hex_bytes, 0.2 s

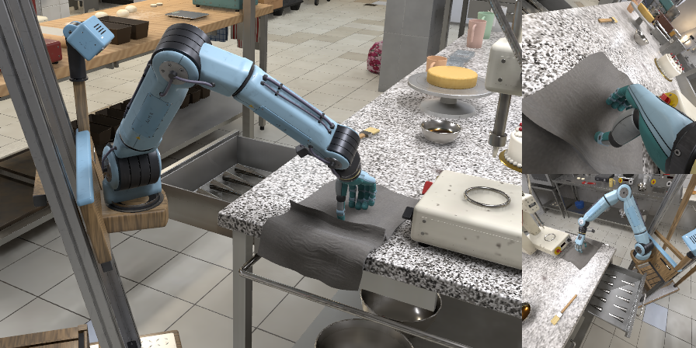R 221 711 1358, 1 100 1, 50 -1 86, 60, tips 16 9 125, 21 84 126, 4 84 125, -12 85 122, -28 86 109. Camera 889, 1 42 91, 100 -2 0

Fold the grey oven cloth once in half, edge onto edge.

83260C7F87F57FB7D5592800800800800800800800800800800800800800800800
